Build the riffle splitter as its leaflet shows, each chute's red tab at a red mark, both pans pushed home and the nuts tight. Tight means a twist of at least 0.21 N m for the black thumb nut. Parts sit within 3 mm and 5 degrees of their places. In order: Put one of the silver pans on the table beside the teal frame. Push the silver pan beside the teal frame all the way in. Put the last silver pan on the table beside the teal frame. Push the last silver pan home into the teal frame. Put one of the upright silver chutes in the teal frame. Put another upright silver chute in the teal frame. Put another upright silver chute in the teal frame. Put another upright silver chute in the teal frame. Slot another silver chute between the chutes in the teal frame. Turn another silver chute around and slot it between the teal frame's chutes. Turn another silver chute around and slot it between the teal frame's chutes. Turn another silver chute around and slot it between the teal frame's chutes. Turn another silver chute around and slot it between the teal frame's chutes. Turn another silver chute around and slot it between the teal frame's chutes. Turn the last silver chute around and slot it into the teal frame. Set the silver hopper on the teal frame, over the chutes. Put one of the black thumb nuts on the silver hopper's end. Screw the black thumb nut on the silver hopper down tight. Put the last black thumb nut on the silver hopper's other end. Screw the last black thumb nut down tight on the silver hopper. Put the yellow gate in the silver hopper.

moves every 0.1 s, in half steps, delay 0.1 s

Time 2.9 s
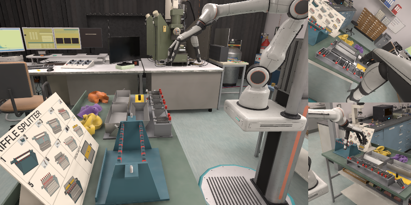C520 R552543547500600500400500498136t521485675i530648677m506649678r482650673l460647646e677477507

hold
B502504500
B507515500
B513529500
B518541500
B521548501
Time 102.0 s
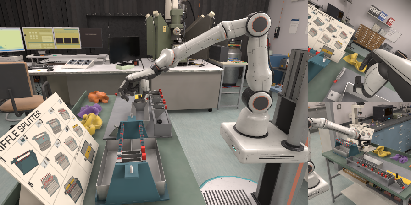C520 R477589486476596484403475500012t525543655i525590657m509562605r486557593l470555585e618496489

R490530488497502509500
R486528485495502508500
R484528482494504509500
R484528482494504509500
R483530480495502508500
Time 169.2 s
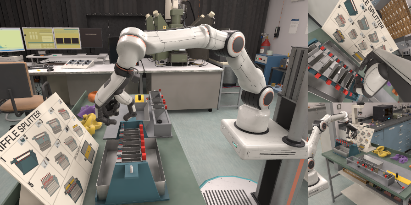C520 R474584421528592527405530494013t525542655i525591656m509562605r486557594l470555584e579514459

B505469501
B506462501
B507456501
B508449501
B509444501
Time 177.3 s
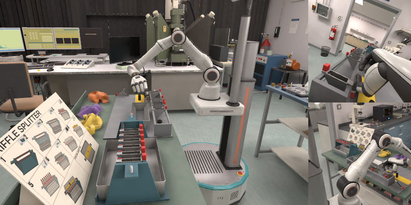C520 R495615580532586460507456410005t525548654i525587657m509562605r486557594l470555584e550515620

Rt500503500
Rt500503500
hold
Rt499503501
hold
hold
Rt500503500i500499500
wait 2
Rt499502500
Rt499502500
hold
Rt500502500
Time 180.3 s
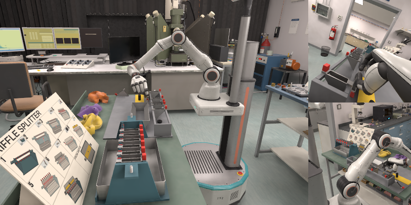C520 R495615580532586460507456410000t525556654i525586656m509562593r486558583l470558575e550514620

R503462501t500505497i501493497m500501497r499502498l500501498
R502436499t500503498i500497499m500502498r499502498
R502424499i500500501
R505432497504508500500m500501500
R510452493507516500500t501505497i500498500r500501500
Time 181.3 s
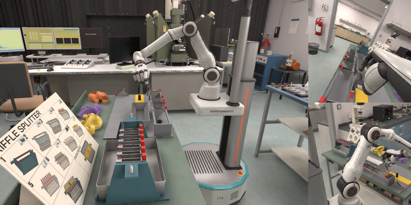C520 R497595578524590464485467407000t524555654i526584656m509564589r486561580l469559572e570499617

R508490495513534499500t502510495i501494499
R510490493515536497500
R510490493514536496500
R510492493514534496500
R509492492515534493500
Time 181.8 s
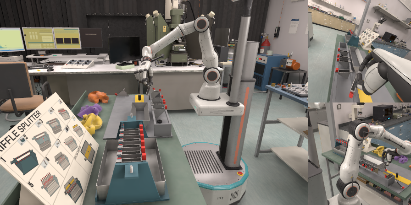C520 R498594577518594470453481414000t525555655i526584656m509564589r486561580l469559572e588492613

R509490492515534493500
R507490493512532492500
R508490495512532492500
R507492493511534491500
R507492493511534491500
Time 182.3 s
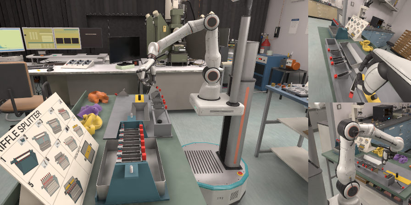C520 R500592575518595476428496431000t525555655i526584656m509564589r486561580l469559572e603489610

R507492493510532489500
R508492495508534487500
R507492496508534487500
R506492494508534487500t502511493i500495498
R504494495507534486500
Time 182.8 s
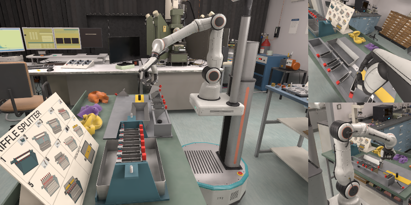C520 R502590573522595478410511458000t525555655i526584656m509564589r486561580l469559572e612489609

R505494497505534485500
R503496498503532486500
R503498498503528486500
R503502498502526489500i501496499
R505512497502516492500
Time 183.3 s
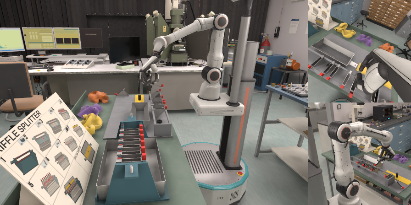C520 R503589572527593474404525489000t525555655i525584655m509564589r486561580l469559572e615489609

R507518496
R504512500
R501502502500500500500t502508495i500497500r499501499
Rt501505497i500499501
hold
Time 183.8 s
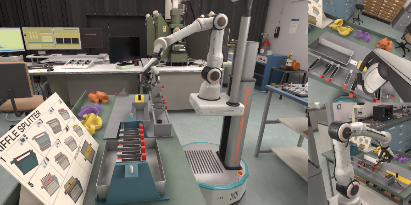C520 R504592571529592472404529496000t525555655i526585656m509564589r486561580l469559572e614489609

Rm500500501r500499500l500500501
R500498500500500496500i500498499
R498498501501500490500
R497498502504500483500
R495498503504498476500
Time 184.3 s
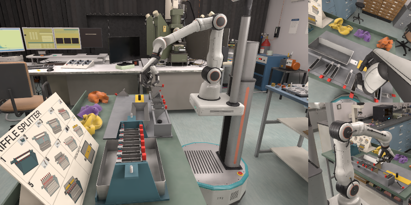C520 R504592571532591473405532496000t525555655i525585656m509564590r485560580l468559573e612489609

R495498503503498475500
R495498503502498477500t501506496i500497499r500501500
R497496502501498483500t501505497i500498500m500500499l501500500
R498496501501498487500t501506496i500497499r500501499
Rt501505497i500498500
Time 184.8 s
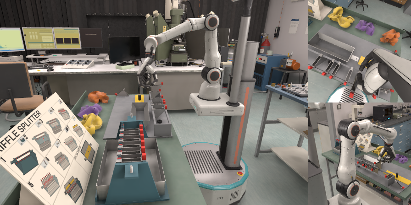C520 R504591572550583475414550496000t525555654i525585656m509564590r486561580l468560573e598490607

hold
R501500502m500500501
Rr500500501
hold
hold
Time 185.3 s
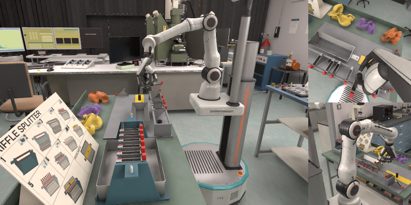C520 R503591572552582476415553496000t525556654i525586657m509564590r486561580l469560573e596490607

R503498501497500507500
R506500501496500512500
R507500503494502516500
R507502503493502519500t501506496i500496499r500500499
R506502501495500515500t502507496m500500499
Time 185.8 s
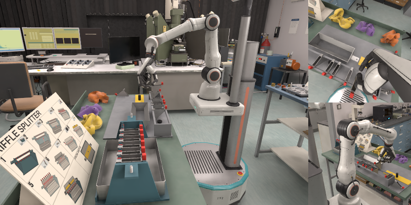C520 R504592572546585473411546495000t525556654i525586657m509564590r486561581l469560573e601489608

R504502500497500509500t502508495i501495498
R503506501t502507496i501496499
R501514502t501504497i500498499
R501524502i500498500
R501534502m500500501
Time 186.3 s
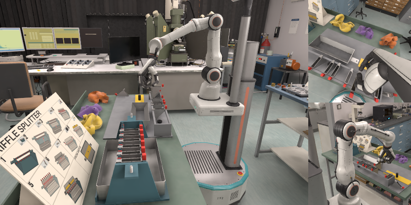C520 R504594572539587471408539494000t525555654i525585656m509564589r486561580l469559573e606489608

R498542501
R498548501t501506497
R498542501t501507496i501496498
R497532502t501508496i501495498m500500499
R496522500i501494498
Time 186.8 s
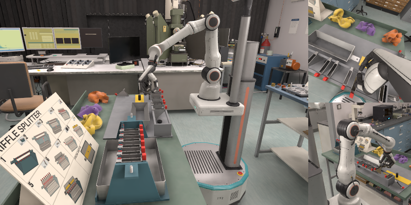C520 R504605572540587471408540493000t525555654i525586657m509564590r486561580l469559573e600490608

R498516501t502509495
R500512500
R501510502t501506496i500498500r499501499l500500499
R501506502t501505497r499500499l501500500
hold
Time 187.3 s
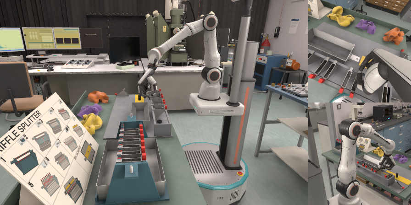C520 R502610571539587471408539494000t525555654i525585656m509564589r486561580l469560572e597490607

Rt501507496i500498500
Rt501508496i500497500
R501498502t501509495
hold
hold
Ri501495498
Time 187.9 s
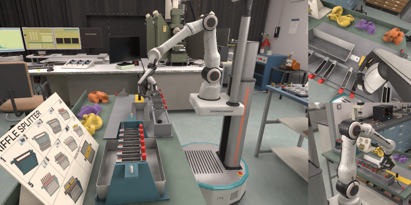C520 R502610572539587471408539494000t524556654i525585657m509564589r485561580l469559572e597490607

hold
Rt501505497i500497499
Rt500501499i500499500l500500501
Rt500499500i500501500l500500501
Rt500499500i500502500l501500500
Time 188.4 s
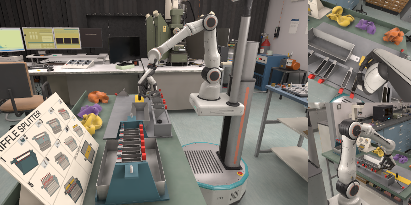C520 R502610572539587471408539494000t524555654i525585656m509564589r485561580l468559573e597490607

Rt500498500i499503500l501500500
Rt500497500i499503500
Rt500490500i499506500m500499505r501499502l500499502
Rt500490500i499504500m500498510r501499505l500497507
Ri500501500m500497511r501498505l500498504
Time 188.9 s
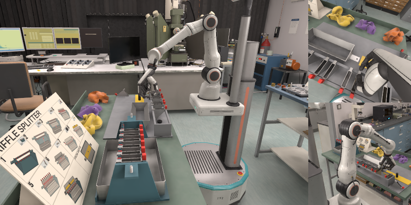C520 R502610572539587471408539494009t524547654i524592656m509563592r486560581l468559574e597490607

Ri500498500m500500508r500498509l501498507
R499496503m500500506l502499506
R494484506r499499507l502499505
R492472510r500500503
R491466508r500500502l500500501
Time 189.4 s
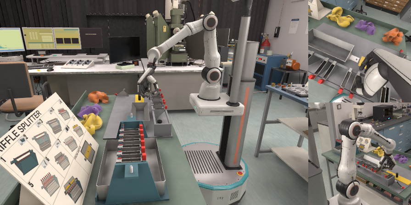C520 R501608572539587471408539494012t524543654i524591657m509561605r486557593l470555584e597490608

R496470505r500500501
R499482503500500500500
hold
hold
hold
Rt500498503i500502503m499500503
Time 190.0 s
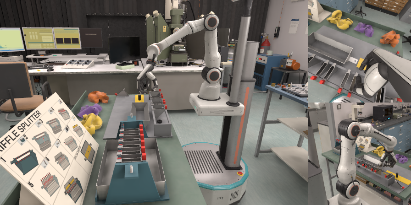C520 R500603573539587471408539494012t524543654i524591657m509561605r486557594l469555584e599490608

Rt500487514i498517516m499501519
Rt500471522i503538522m497523552
Rt500457517i504547513m496569565
Rt499459506i507532503m501581546
Rt498474498i507512499m503558515
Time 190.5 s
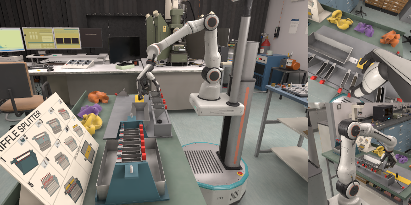C520 R500603573539587471408539494100t524503678i527639679m505609673r486557594l469555584e599490608

Rt498488497i506506499m503524500
Ri503504499m501507499
Rt499501501i501501500m501500500
R501492502t499512502i500490501m500493500
R501480502t500517502i500489501m500488500
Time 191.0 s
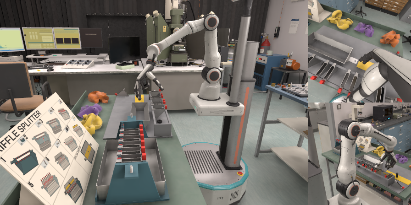C520 R500603573539587471408539494136t521486675i534647678m509647678r486557594l469555584e599490608

R494474506501504502500t500514501i500489500m500488500
R487476513505512504500t500510500i500490500m500488500
R479484523506518506500t500510500i500490500m500488500
R470492531509522506500t500510500i500490500m500488500
R465498535510526505500t500510500i500490500m500488500
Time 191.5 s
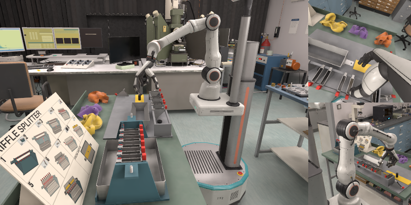C520 R496598577533589470407536505097t522509677i534627678m509627678r486557594l469555584e602489608

R464498533512526507500t500508500i500490500m500488500
R465498535513526506500t500508500i500490500m500488500
R467500533513526506500t500508500i500489500m500488500
R464500533513528506500t500509500i500488500m500488500
R464498533515526505500t500509500i500487500m500488500
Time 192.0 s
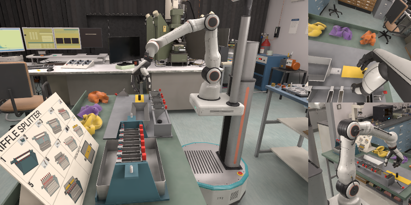C520 R486598586522594473410530532064t521523677i534609679m509606678r486557594l469555584e600490608

R464498533515526505500t500510500i500488500m500495500
R464500533514526503500t500511500i500493500m500495500
R464500533514526503500t500502499i500497499
R464500533516526502500t500506498i500495499m500494499r500500497l501500498
R467500531514528500500t500502500i500499500m500499500r500499500l501500500
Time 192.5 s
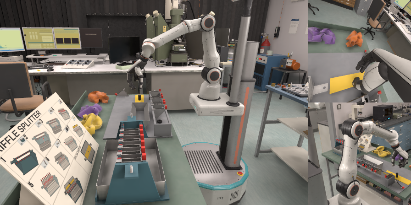C520 R475598596513597480421522556039t522535677i534595678m509596678r486557594l470555584e593491607

R468502528514528500500t500507499i500497499m500498499r500500499l500500499
R468502528514526500500t500499500i500502500m500502500r500500502l500500501
R468502528515526497500t500499500r500500501l500500501
R470504527515526497500
R470504524515526497500
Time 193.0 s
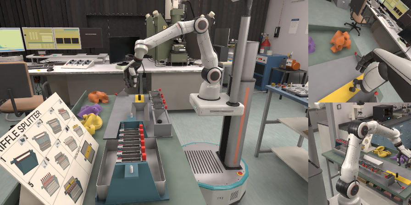C520 R466598604510599489438515577036t521538676i534595678m509595677r486557594l470555584e581494604

R468504528514526496500
R462506534514526496500
R456512538513526494500
R451514542511528495500
R452516543511526495500
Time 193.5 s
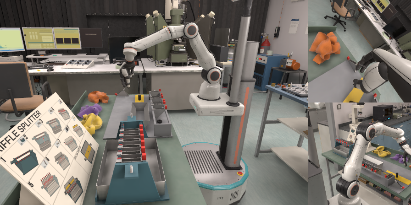C520 R455601613513599498460507592036t521538676i534595678m509595678r486557594l470555584e565502601

R456518538513526494500
R461520535512526492500
R463520531512524492500
R466520529510522493500
R475520521508518495500
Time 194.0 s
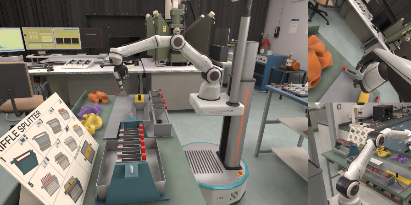C520 R443605623520598505484498599036t521538676i534595678m509595678r486557594l470555584e544520600

R485520514505512497500
R494520509
R499514506
R501504502500500500500
hold
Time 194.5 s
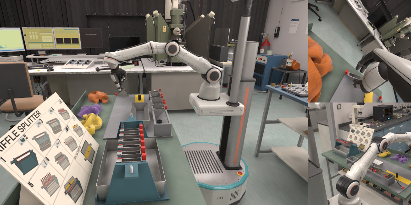C520 R440610626522597506492496600036t521538676i534595678m509595678r486557594l470555585e536532601

hold
R501500502
R504510502
R507520503498502501500
R509526503
R509526503498502501500
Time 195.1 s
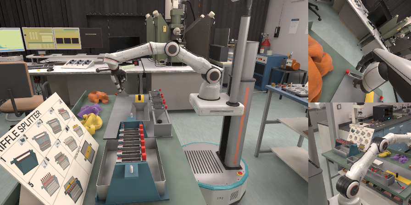C520 R441613626522597505493496600036t521538676i534595678m509595678r486557594l470555585e536532601

R509524503497502502500
R508520502
R506510501
hold
R503498501
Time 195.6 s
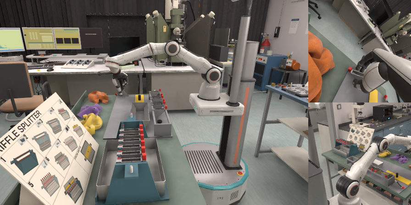C520 R443619627521598504494498600036t521538676i534595678m509595678r486557594l470555585e536531601

Rt500502500i500498500m500498500
Rt500504500i500496500m500496500
Ri500496500m500496500
Rt500503500i500496500m500496500
Rt500503500i500496500m500496500
Rt500503500i500496500m500496500
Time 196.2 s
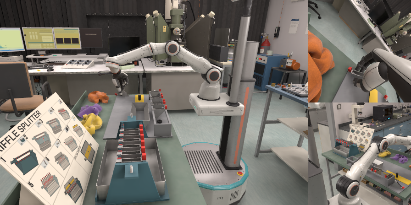C520 R443619627521598504494498600026t522542676i534590678m509590678r486557594l470555585e536531601

Rt500503500i500496500m500496500
Rt500503500i500496500m500496500
Rt499503500i500496500m500496500
Rt499503500i500495500m500496500
Rt500503500i500501500m500496500
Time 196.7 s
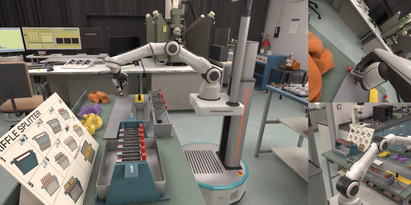C520 R443619627521598504494498600016t521546676i534584678m509584678r486557594l470555585e536531601

Rt500501500i500499500m500499500
Rt501506499i499497499m500498499r500500498l501500498
Rt501510497i499494498m500496497r500500496l501501496
Rt501512496i499494498m500495497r500500496
Rt501512496i499493498m500494497r500500496l501501496
Rm499494498r500500496l501501497
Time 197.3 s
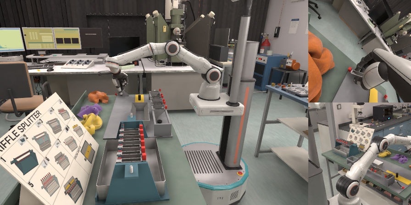C520 R443619627521598504494498600013t522548676i534583678m509583677r486557590l470556581e536531601

Rr500501496l501501497
Rr500501496l500501497
R503496501
R503482498t501512497r499501496l500501497
R506464491
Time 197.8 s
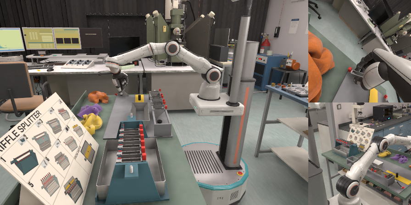C520 R443619627521598504494498600013t521548676i534582678m508582678r486558584l470558576e536531601

R517448475500500504500r499501497l500501497
R528440455501500509500
R538436437500500512500r500502498
R543438427499498510500
R547448422499498510500
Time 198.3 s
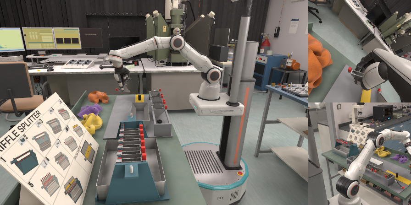C520 R447606617515599504494497600013t521548676i534582678m508582678r486559580l469559572e545520598

R549458418499500510500
R552470414499500510500
R554476408500500512500
R556482409500500514500
R554486410499500513500
